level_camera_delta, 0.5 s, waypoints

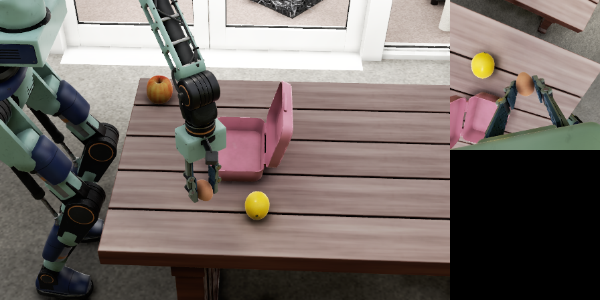R -57 1065 1042, 0 100 0, -84 0 -54, 40. Camera 1155, 0 67 74, 100 1 0

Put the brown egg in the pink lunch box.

R581499651500542501498
